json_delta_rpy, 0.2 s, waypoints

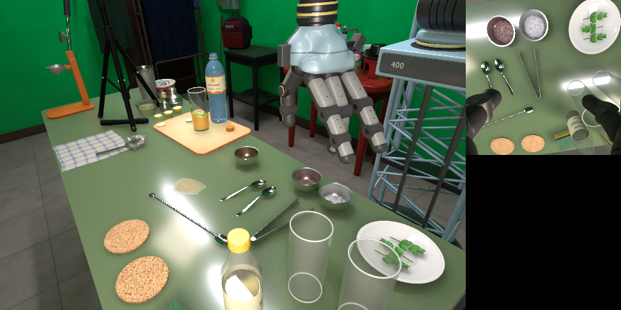R 640 41 242, 1 4 -100, 21 98 4, 110, tips 0 -69 176, 30 125 157, 0 64 178, -30 125 157. Camera 1013 353 475, -47 -72 -51, -82 57 -7

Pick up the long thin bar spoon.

{"arm": {"position": {"x": -15.8, "y": -68.9, "z": -17.1}, "rotation": {"roll": 0.4, "pitch": -0.3, "yaw": -3.5}, "grip": 0.68, "thumb": {"thumb_x": 0.0, "thumb_y": -1.0, "thumb_z": 0.0}, "index": {"index_x": 0.0, "index_y": -0.3, "index_z": 0.4}, "middle": {"middle_x": 0.0, "middle_y": -5.0, "middle_z": 0.0}, "ring": {"ring_x": 0.0, "ring_y": -0.3, "ring_z": 0.4}}}
